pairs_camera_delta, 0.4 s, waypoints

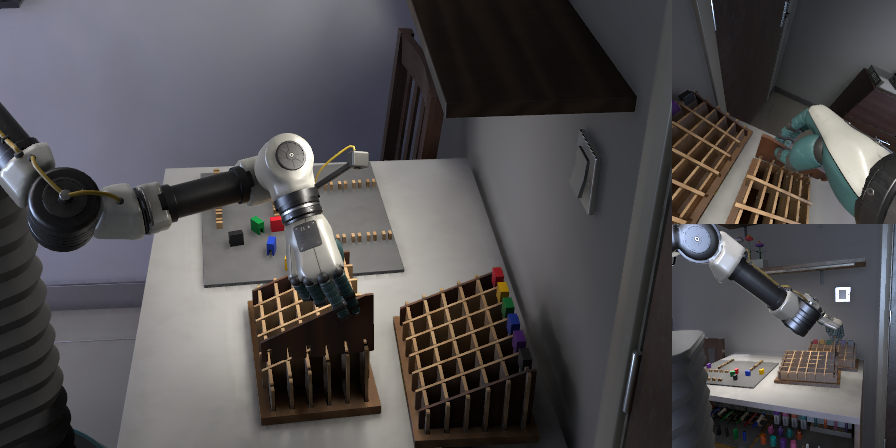R 16 116 1476, 35 81 47, 7 48 -88, 0, tips 15 39 124, 24 53 126, 7 54 125, -10 43 56, -22 42 51. Base. Camera 1067, -1 -85 -53

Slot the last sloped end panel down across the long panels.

position x=+0 y=+12 z=+7 rotation rx=+0.0 ry=+0.0 rz=+0.1 thumb thumb_x=+1 thumb_y=+16 thumb_z=-6 index index_x=-2 index_y=-9 index_z=-3 middle middle_x=-2 middle_y=-9 middle_z=-4 ring ring_x=+0 ring_y=-1 ring_z=+1 little little_x=+0 little_y=+0 little_z=+0
